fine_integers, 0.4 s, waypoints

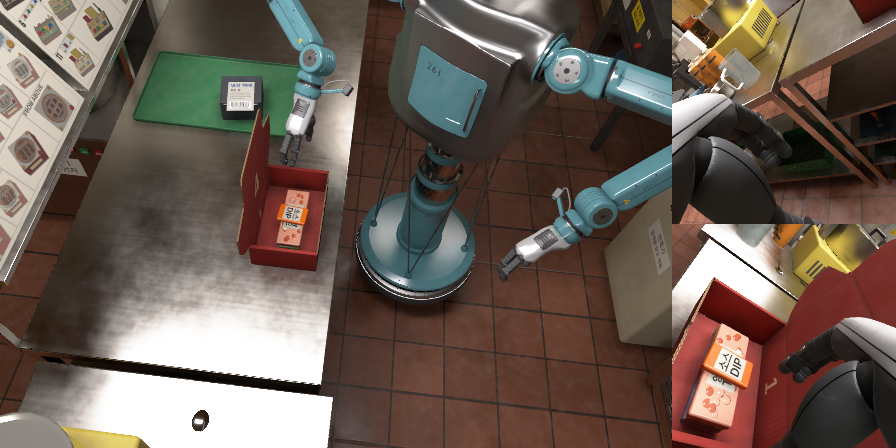R 458 -190 1024, 9 2 -100, 96 26 9, 85, tips 15 -3 124, 21 96 127, 4 97 125. L 355 392 992, 13 -5 -99, -93 34 -14, 60, tips 15 -9 125, 21 -84 125, 4 -85 125. Base. Camera 1123 454 2115, -43 -33 -84, -66 75 4
45784,-18980,102444,18781,24425,1123,8462,1517,-310,12421,2123,9578,12712,401,9726,12503,35472,39216,99210,-17466,25112,-1771,6013,1489,-915,12462,2072,-8403,12529,426,-8452,12539,0,0,0

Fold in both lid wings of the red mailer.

45849,-18948,102409,18785,24429,1099,8471,1516,-402,12428,2079,9966,12512,408,9767,12500,35530,39239,99162,-17472,25124,-1777,6034,1501,-880,12460,2068,-8421,12529,427,-8473,12538,3024,7255,-1827
